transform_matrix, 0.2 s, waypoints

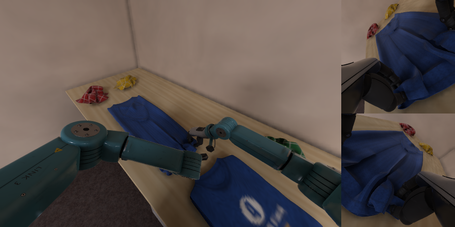R 571 -120 797, 2 2 -100, 73 68 3, 6, tips 16 41 121, 21 60 124, 4 63 124. L 443 8 797, 1 1 -100, -73 -68 -2, 5, tips 16 -40 121, 21 -59 124, 4 -62 124. Base. Head 0 40. Camera 164 0 1344, 77 0 -64, 0 -100 0
right matrix: -0.683 0.730 0.015 0.571 0.730 0.683 0.024 -0.120 0.007 0.028 -1.000 0.797; gripper: 0.006; thumb: 0.016 0.041 0.121; index: 0.021 0.060 0.124; middle: 0.004 0.063 0.124
left matrix: 0.679 -0.734 0.009 0.443 -0.734 -0.679 0.013 0.008 -0.003 -0.016 -1.000 0.797; gripper: 0.005; thumb: 0.016 -0.040 0.121; index: 0.021 -0.059 0.124; middle: 0.004 -0.062 0.124
base: 0.000 0.000 0.000
head: -0.001 0.698

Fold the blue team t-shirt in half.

right matrix: -0.683 0.730 0.013 0.572 0.730 0.683 0.023 -0.120 0.008 0.026 -1.000 0.796; gripper: 0.000; thumb: 0.018 0.058 0.114; index: 0.021 0.047 0.119; middle: 0.004 0.056 0.122
left matrix: 0.679 -0.734 0.009 0.444 -0.734 -0.679 0.013 0.009 -0.004 -0.015 -1.000 0.796; gripper: 0.001; thumb: 0.017 -0.056 0.114; index: 0.021 -0.046 0.120; middle: 0.004 -0.056 0.122
